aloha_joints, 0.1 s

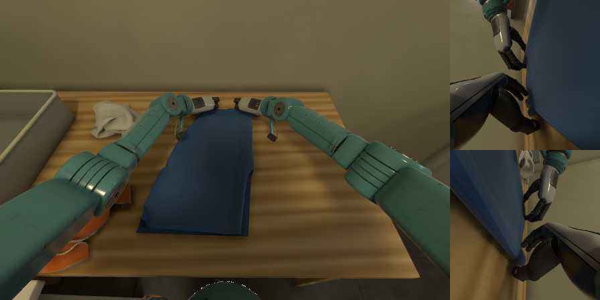R joints 66 12 -63 43 78 -19 -70, 739 -87 20, 64 -5 -76, 34 91 22, 46, tips 13 16 124, 21 77 125, 4 77 125. L joints 61 2 -31 38 60 -30 -85, 743 75 20, 64 5 -77, -33 92 -21, 57, tips 12 -9 124, 21 -82 126, 4 -81 125. Torso joints 261. Base. Head 0 53. Camera 160 0 528, 61 0 -79, 0 -100 0
[1.057, 0.036, -0.545, 0.663, 1.049, -0.523, -1.475, 0.60, 0.012, -0.009, 0.124, 0.021, -0.082, 0.126, 0.004, -0.081, 0.125, 1.160, 0.207, -1.099, 0.746, 1.365, -0.324, -1.220, 0.48, 0.013, 0.016, 0.124, 0.021, 0.077, 0.125, 0.004, 0.077, 0.125, 0.261, 0.000, 0.000, 0.000, -0.001, 0.918]

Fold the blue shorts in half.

[1.059, 0.021, -0.522, 0.625, 1.115, -0.502, -1.555, 0.51, 0.015, -0.013, 0.124, 0.021, -0.078, 0.126, 0.004, -0.076, 0.125, 1.154, 0.189, -1.074, 0.715, 1.426, -0.321, -1.296, 0.40, 0.015, 0.020, 0.124, 0.021, 0.072, 0.125, 0.004, 0.072, 0.125, 0.261, 0.000, 0.000, 0.000, -0.001, 0.918]
